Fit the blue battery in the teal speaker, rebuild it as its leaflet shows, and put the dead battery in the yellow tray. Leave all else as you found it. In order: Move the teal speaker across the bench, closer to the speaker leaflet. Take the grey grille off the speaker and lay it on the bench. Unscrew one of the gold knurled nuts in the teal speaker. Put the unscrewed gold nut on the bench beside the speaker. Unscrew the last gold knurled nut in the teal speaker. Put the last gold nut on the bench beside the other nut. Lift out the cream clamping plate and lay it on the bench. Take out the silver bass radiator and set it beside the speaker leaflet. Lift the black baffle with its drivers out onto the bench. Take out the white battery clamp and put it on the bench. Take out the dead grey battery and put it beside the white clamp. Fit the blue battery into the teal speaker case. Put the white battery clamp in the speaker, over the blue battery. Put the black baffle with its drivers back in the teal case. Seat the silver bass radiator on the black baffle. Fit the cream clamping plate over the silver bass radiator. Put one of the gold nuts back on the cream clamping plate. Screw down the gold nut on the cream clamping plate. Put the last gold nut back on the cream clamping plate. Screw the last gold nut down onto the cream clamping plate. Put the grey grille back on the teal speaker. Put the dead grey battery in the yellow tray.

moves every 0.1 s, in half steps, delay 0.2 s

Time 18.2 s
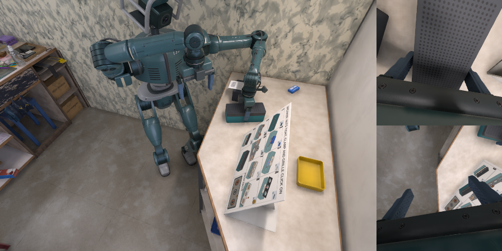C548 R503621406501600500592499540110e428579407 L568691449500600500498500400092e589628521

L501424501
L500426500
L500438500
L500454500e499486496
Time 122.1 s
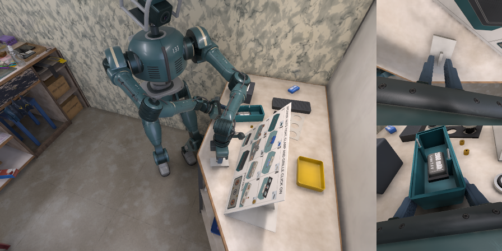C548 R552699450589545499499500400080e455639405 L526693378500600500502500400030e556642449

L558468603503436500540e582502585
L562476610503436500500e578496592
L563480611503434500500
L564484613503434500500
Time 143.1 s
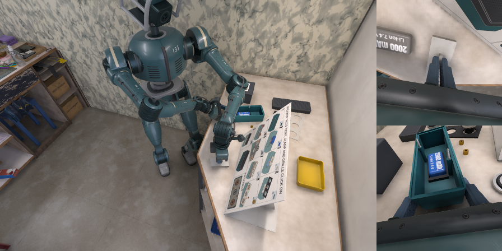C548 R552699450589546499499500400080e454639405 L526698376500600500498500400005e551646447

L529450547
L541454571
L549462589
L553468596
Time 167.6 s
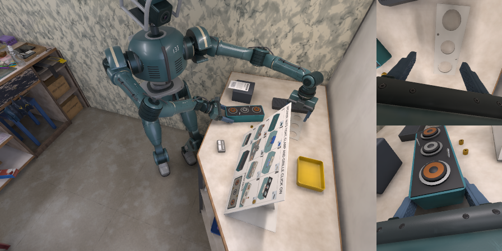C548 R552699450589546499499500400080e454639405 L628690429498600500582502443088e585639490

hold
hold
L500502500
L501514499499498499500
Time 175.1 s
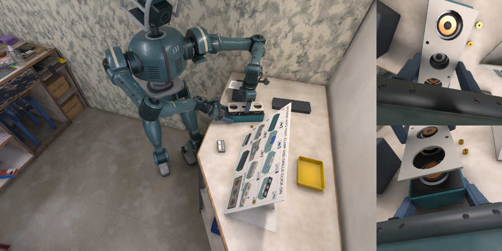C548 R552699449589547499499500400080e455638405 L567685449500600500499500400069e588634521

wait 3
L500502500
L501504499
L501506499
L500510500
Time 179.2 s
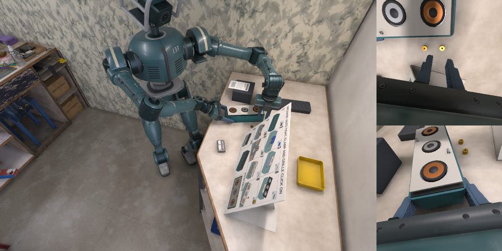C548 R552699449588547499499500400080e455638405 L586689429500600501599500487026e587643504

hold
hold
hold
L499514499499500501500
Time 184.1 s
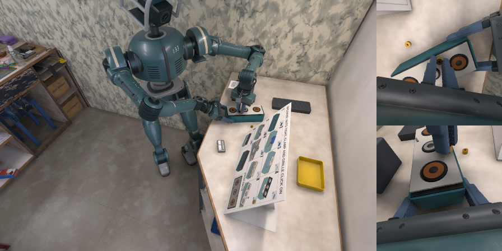C548 R552699449588547499499500400080e455638405 L559687442500600500425500566012e587644512

L500502500500550500500
L500500500500600500500
L500500500500616500500
L499500501500618500500
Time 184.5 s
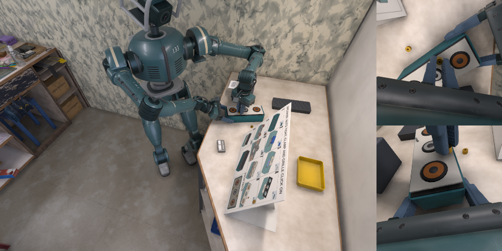C548 R552699449588547499499500400080e455638405 L559687442500600500453500589012e587643512

L499500501500618500500e504488504
L499500501500618500500
L500500503500618500500
L500500503500618500500
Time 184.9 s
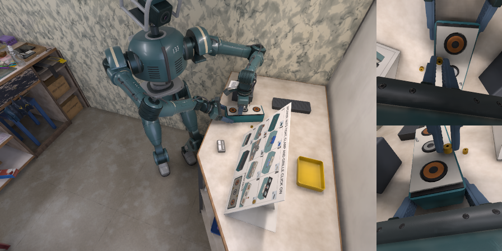C548 R552699449588547499499500400080e455638405 L559687442500600500540500592012e588642512

L500500503500618500500
L500500503500618500500
L500500503500618500500
L500500503501618499500
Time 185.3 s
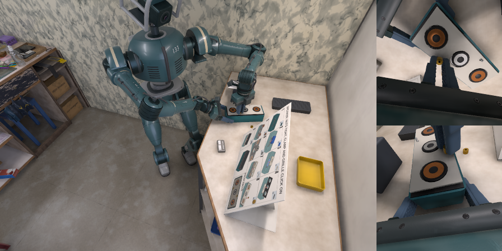C548 R552699450588547499499500400080e455638405 L559687442500600499596501527012e588641512

L501500501501618499500
L501500501500618500500
L501500501499618499500
L501500501499618499500e503488503
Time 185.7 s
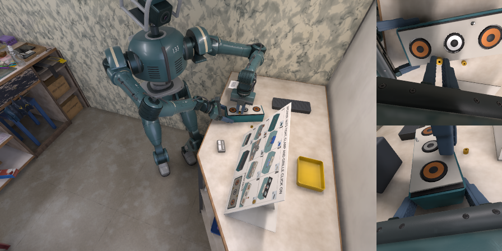C548 R552699450588547499499500400080e455638405 L559687442499600500581500441012e588641512

L501500501499618499500
L503500500499616499500
L503500500499618499500
L503500500499618499500
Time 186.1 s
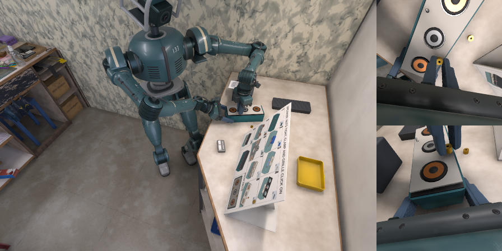C548 R552699450588547499499500400080e455638405 L559687443499600500494500400012e588639512

L503500500499618499500
L503500500499618499500
L501500499499618499500
L501500499499618499500
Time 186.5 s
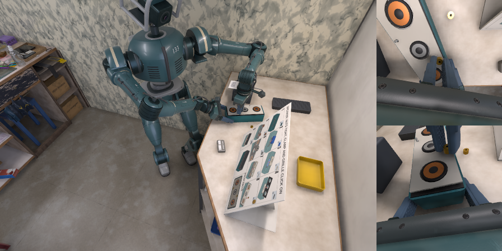C548 R552699450588547499499500400080e455638405 L559687443499600500425499433012e588639512

L501500499499618499500
L501500499499610499500e503488503
L500500500500568500500
L500500500500524500500
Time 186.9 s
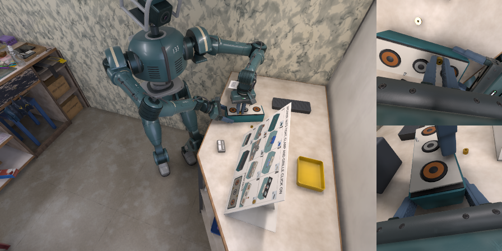C548 R552699449588547499499500400080e455638405 L559687443500600500401500514012e588638512

hold
hold
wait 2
L500500500500450500510
L500500500500400500507
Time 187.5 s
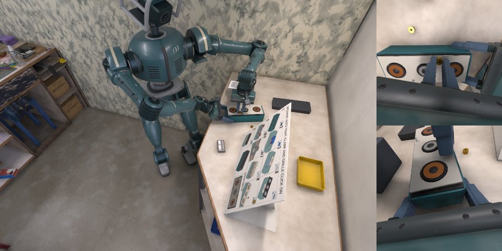C548 R552699449588547499499500400080e455638405 L560687443500600500403500525012e589637512

L500500500500384500500
L499500499501382501500
L499500499501382501500
L500500500500382500500
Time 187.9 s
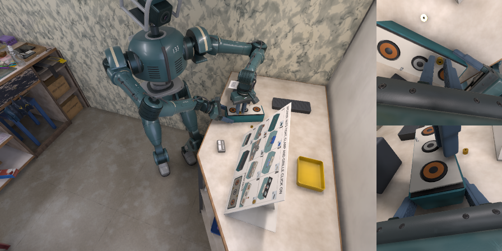C548 R552699449588547499499500400080e455638405 L560687443500600500410500456019e588638512

L500500500500382500500
L500500500500382500500
L500500500500382500500
L500500500501382501500
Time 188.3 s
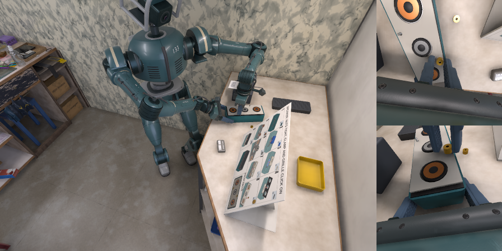C548 R552699449588547499499500400080e455638405 L559687443500600500478500402019e588639512

L500500500501382501500
L500500500500382500500e500498500
L500500500500382500500
L500500500501382501500
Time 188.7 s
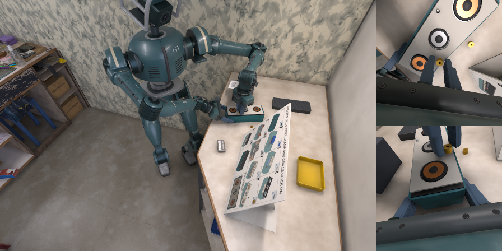C548 R552699449588547499499500400080e455638405 L559687443500600500562500422019e588640512

L500500500501382501500
L500500500500382500500
L500500500500382500500
L500500500501382501500
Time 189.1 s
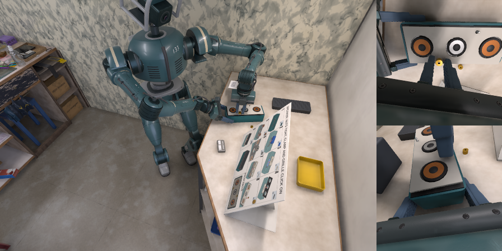C548 R552699449588547499499500400080e455638405 L559687443500600499600500500019e588641512

L500500500501380501500
L500500500501380501500e500498497
L500500500500382500500
L500500500500382500500
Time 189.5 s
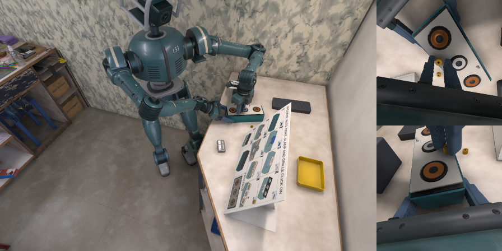C548 R552699449588547499499500400080e455638405 L559687443500600500562500578019e588642512

L500500500500382500500
L500500500500382500500
L500500500501382501500
L500500500501390501500
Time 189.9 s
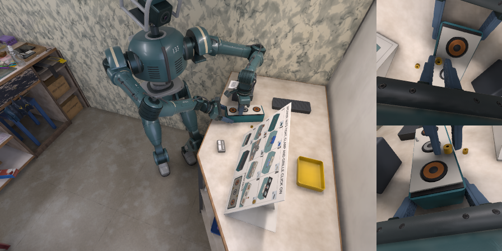C548 R552699449588547499499500400080e455638405 L560687443500600500478500598019e587643512

L500500500500432500500
hold
hold
L500500500500500500500
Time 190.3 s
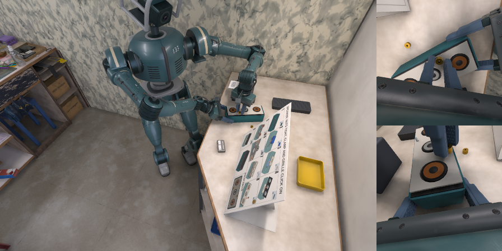C548 R552699449588547499499500400080e455638405 L559687443500600500424500565019e587644512

hold
L500500500500508500490
L500500500500550500500
L500500500500594500500
L500500500500614500500
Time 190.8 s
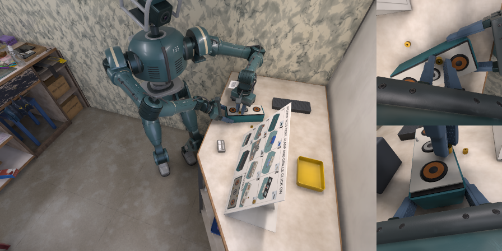C548 R552699449588547499499500400080e455638405 L560687443500600500435500576013e587644512

L499500501500618500500e503488500
L499500501500618500496
L499500501500618500500
L499500501500618500500
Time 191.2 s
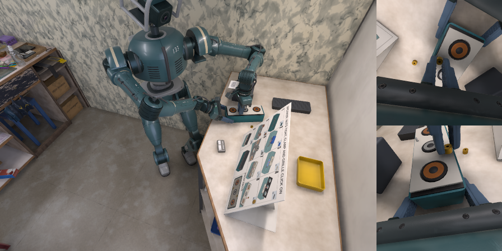C548 R552699449588547499499500400080e455638405 L560687442500600500506500600012e588642512

L497500503500618500500
L499500504500618500500
L499500504500620500500
L500500503501620499500
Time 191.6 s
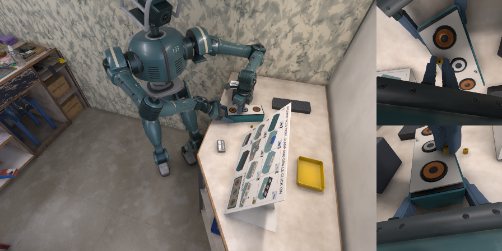C548 R552699449588547499499500400080e455638405 L560687442500600499582500558012e588641512

L500500503501618499500
L500500503501616499500e501492499
L501500504500618500500
L503500503500618500500
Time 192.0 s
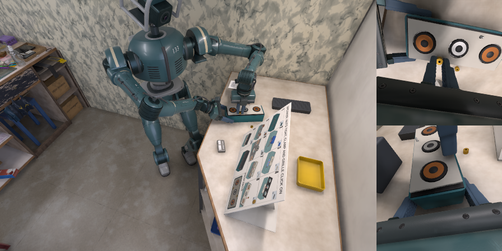C548 R552699450588547499499500400080e455638405 L559687442500600499592500462012e588641512

L503500503501618499500
L503500503500618497500
L501500501500618497500
L503500500499618499500
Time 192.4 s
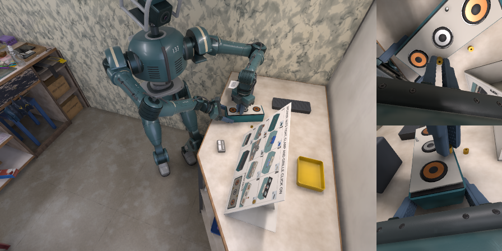C548 R552699450588547499499500400080e455638405 L559687442499600500538500408012e588640512

L503500500499618499500
L503500500499618499500e501490501
L503500500499618499500
L501500499499616499500
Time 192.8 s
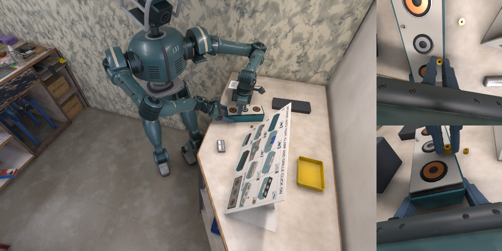C548 R552699450588547499499500400080e455638405 L559687443499600500452499412012e588639512

L501500499499618499500
L501500499499618499500
L501500499500610500500
L500500500500568500500
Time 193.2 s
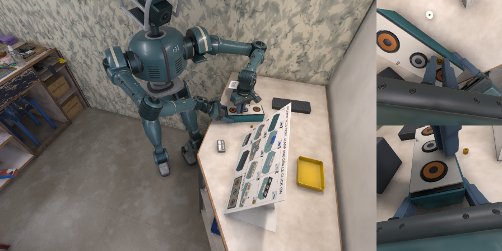C548 R552699449588547499499500400080e455638405 L559687443500600500402500483012e588638512

L499500499500524500500
hold
hold
L500500500499450501510
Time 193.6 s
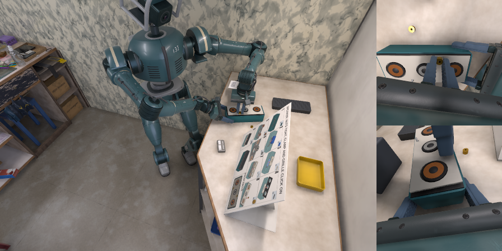C548 R552699449588547499499500400080e455638405 L560687443500600500403500524012e588638512

L500500500499400501507
L500500500500384500500
L500500500503384500500e501500499
L500500500501382501500
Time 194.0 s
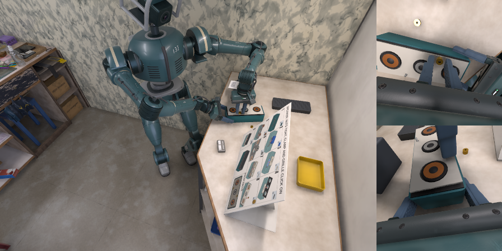C548 R552699449588547499499500400080e455638405 L560687443500600499403499477019e588639512

L500500500500382500500
L500500500500382500500
L500500500501382501500
L500500500501382501500
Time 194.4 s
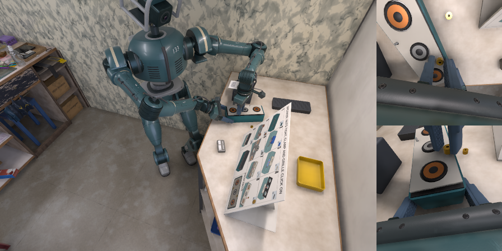C548 R552699449588547499499500400080e455638405 L560687443500600499457499410019e588639512

L500500500501382499500
L500500500501382499500e500498497
L499500499500382500500
L500500500501382501500
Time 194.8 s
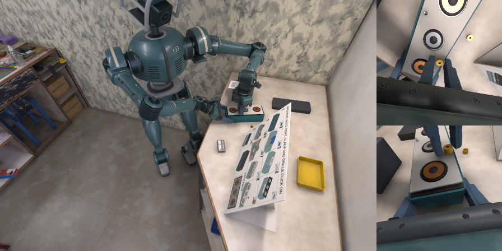C548 R552699449588547499499500400080e455638405 L560687443500600500553500415019e588640512

L499502501501382501500
L500500500500382500500
L500500500500382500500
L500500500500382500500
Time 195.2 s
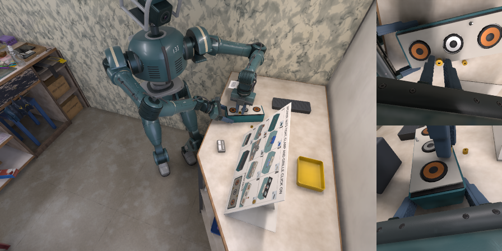C548 R552699449588547499499500400080e455638405 L559687443500600500597500478019e588641512

L500500500500382500500
L500500500501382501500
L500500500501382501500e501500501
L500500500500380500500
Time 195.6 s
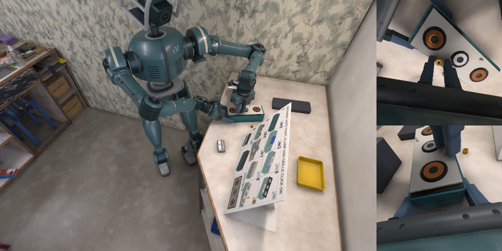C548 R552699449588547499499500400080e455638405 L559687443500600500571500570019e587642512

L500498500500382500500
L500500500500382500500
L500500500500382500500
L500500500500382500500
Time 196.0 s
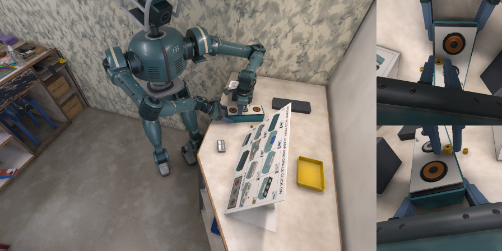C548 R552699449588547499499500400080e455638405 L560687443500600500501500600019e587643512

L500500500500390500500
L500500500500432500500
L500500500500476500500
hold
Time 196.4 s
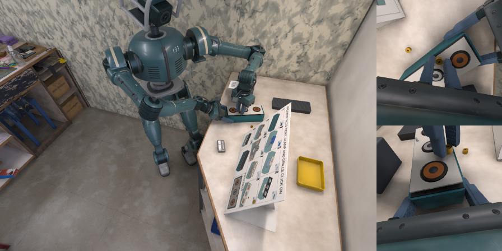C548 R552699449588547499499500400080e455638405 L560687443500600500427500568019e587644512

hold
L500500500500550500490e503490500
L500500500500600500500
L500498500500618500500
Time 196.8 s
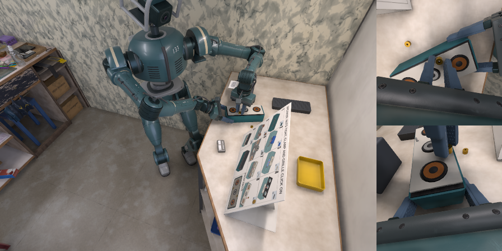C548 R552699449588547499499500400080e455638405 L559687443500600500427500569019e587643512

L497500500500618500500
L497500500500618500500
L499500501500618500496
L497500503500618500500
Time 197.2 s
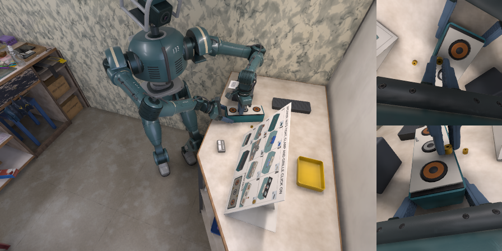C548 R552699449588547499499500400080e455638405 L560687442500600500506500600012e588642512

L497500503500618500500
L497500503501618501500
L499500504501618501500e501490501
L499500504500620500500
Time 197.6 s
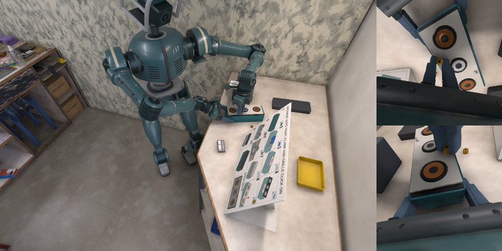C548 R552699450588547499499500400080e455638405 L560687442500600499582500558012e588642512

L500500503501618499500
L500500503501618499500
L501500504501618499500
L501500504500618500500
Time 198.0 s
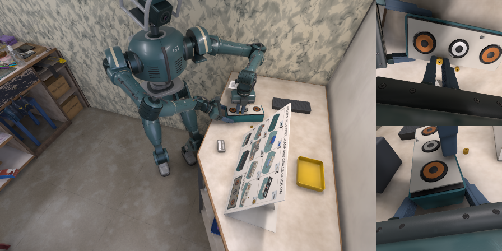C548 R552699450588547499499500400080e455638405 L559687442500600499596500472012e588641512

L503500503499618499500
L503500503500618497500
L504500501500618497500
L503500500500618497500e503490500
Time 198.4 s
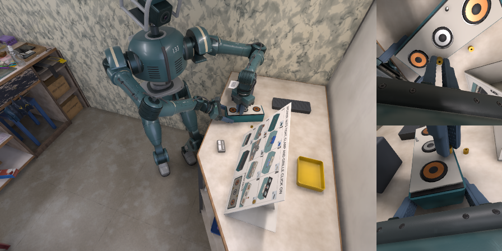C548 R552699450588547499499500400080e455638405 L559687442499600499538500408012e588640512

L503500500499618499500
L503500500499618499500
L503500500499618499500
L503500500499618499500
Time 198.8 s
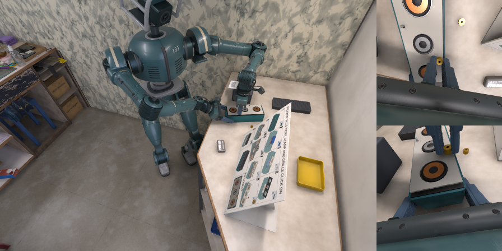C548 R552699450588547499499500400080e455638405 L559687443499600500452500412012e588639512

L501500499499618499500
L501500499499618499500
L501500499500610500500
L500500497500568500500
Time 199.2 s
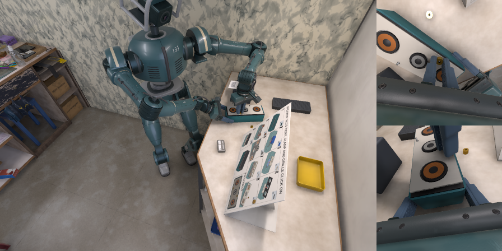C548 R552699449588547499499500400080e455638405 L559687443500600500400500494012e588638512

L499500499500524500500
hold
hold
L500500500499450501510
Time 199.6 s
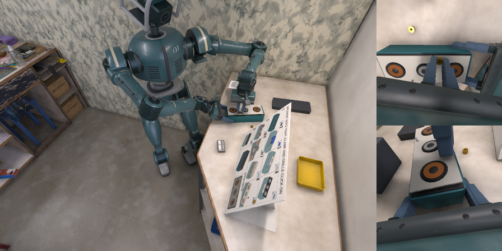C548 R552699449588547499498500400080e455638405 L560687443500600500403500524012e588638512

L500500500500400500507
L500500500500382500500e500498500
L499500499500382500500
L500498500501382501500
